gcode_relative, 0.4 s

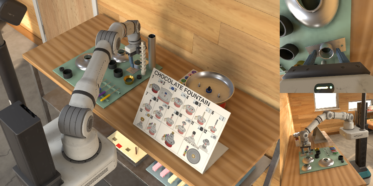R 702 322 35, -1 -14 -99, 99 -14 1, 66. Base. Camera -453 -906 1384, 50 53 -68, 71 -71 -3

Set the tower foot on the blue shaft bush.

G91 G1 X-0.9 Y0.3 Z-2.3
